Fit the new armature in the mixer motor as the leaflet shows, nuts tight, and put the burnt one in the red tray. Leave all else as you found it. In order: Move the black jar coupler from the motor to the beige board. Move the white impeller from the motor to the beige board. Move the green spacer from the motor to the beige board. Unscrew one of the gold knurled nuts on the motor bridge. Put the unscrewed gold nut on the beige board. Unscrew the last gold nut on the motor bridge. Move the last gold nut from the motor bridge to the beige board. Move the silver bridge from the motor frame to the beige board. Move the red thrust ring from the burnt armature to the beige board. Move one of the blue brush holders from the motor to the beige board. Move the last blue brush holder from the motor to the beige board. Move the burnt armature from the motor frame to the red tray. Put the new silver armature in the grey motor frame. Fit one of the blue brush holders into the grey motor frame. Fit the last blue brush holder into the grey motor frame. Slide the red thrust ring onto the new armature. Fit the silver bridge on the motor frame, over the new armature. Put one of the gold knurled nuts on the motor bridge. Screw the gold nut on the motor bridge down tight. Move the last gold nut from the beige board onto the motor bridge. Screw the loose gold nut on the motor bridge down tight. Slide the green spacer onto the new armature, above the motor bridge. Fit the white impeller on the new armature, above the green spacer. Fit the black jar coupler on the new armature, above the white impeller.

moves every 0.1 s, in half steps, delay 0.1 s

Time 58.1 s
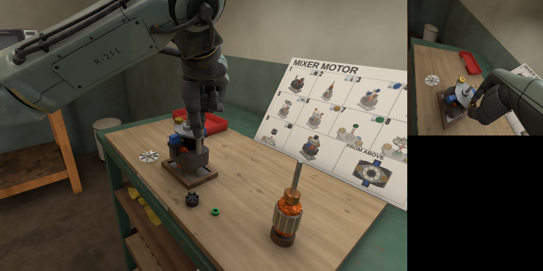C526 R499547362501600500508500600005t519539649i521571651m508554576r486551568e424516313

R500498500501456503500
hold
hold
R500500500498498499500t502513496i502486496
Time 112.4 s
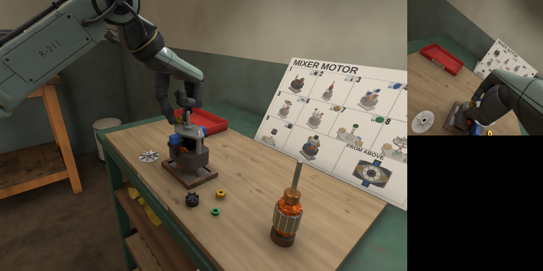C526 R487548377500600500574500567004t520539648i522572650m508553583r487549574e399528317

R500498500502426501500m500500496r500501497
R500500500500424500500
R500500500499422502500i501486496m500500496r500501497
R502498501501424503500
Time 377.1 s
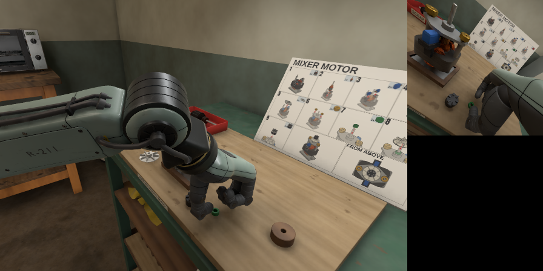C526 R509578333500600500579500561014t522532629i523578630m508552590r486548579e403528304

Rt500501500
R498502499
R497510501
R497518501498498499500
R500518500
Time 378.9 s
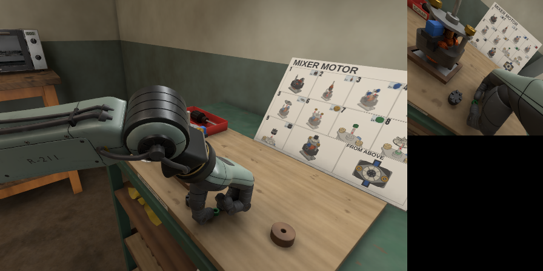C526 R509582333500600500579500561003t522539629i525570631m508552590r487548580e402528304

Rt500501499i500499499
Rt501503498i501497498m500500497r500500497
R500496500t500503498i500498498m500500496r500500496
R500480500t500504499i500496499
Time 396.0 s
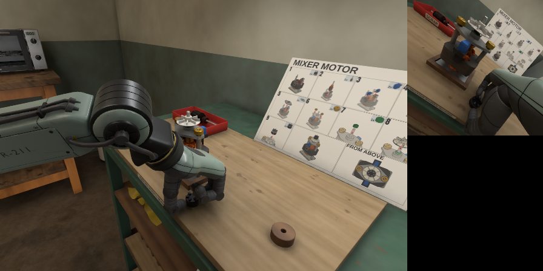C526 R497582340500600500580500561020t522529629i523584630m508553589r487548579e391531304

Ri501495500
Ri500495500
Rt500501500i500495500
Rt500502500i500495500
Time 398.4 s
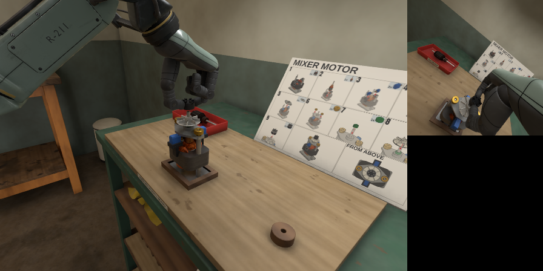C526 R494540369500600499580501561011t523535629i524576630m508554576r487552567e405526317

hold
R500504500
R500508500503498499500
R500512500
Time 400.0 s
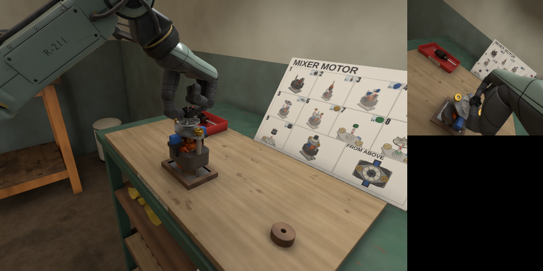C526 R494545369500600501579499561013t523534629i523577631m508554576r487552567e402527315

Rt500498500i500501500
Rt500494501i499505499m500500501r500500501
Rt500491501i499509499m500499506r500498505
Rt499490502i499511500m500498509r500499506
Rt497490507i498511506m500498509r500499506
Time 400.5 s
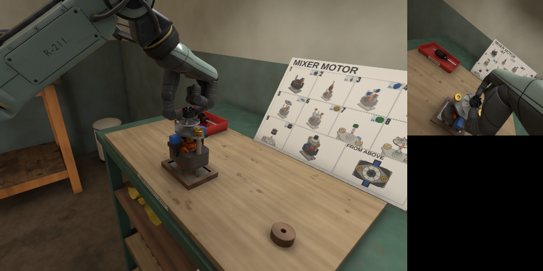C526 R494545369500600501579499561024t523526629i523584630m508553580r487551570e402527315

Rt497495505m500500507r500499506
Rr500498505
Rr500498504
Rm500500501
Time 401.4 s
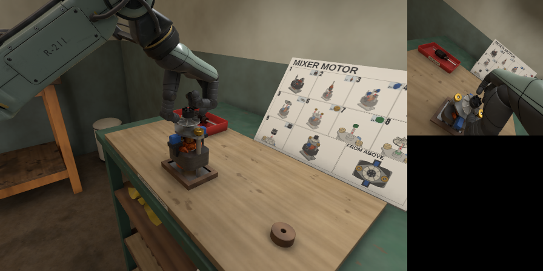C526 R494545369500600501579499561035t520519635i521593636m508552589r487548580e402527315

R500478500
R498458499
R497440497
R488436492
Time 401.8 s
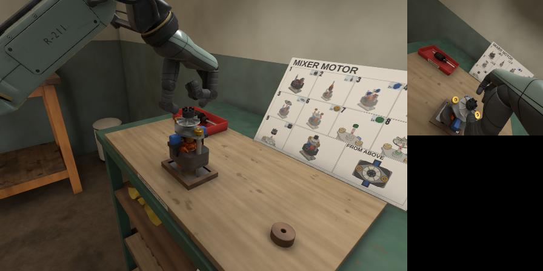C526 R493536368500600501579499561035t520519635i521593636m508552589r487548580e406525317

R475444481
R459460467
R444478455
R435488450
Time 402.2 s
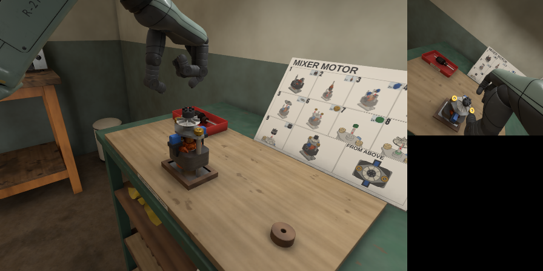C526 R485527362501600501579499561035t520519635i521593636m508552589r487548580e403526315

R435492450
R447496456
R464500471
R480500485
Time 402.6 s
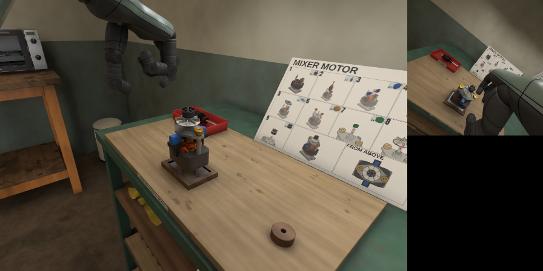C526 R473525353501600501579498561035t520519635i521593636m508552589r487548580e395530310

R492500493
hold
hold
hold
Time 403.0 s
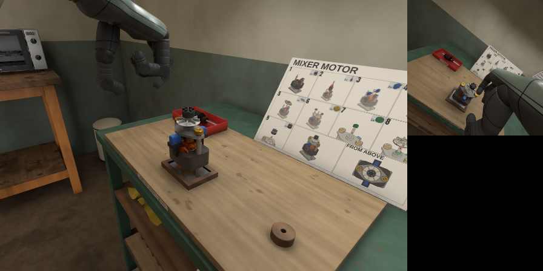C526 R472525352500600501579499561035t520519635i521593636m508552589r487548580e394530310

hold
hold
hold
hold
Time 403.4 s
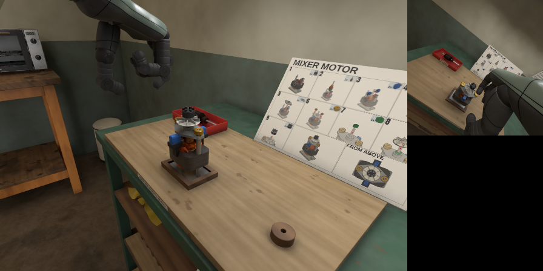C526 R472525352500600501579499561035t520519635i521593636m508552589r487548580e394530310

hold
hold
hold
hold
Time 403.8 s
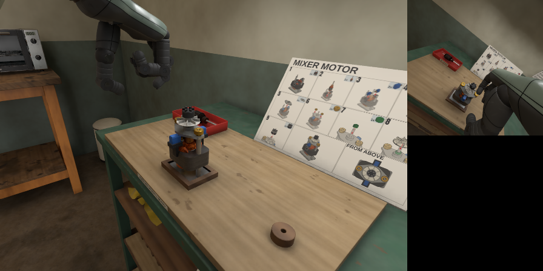C526 R472525352500600501579499561035t520519635i521593636m508552589r487548580e394530310

done
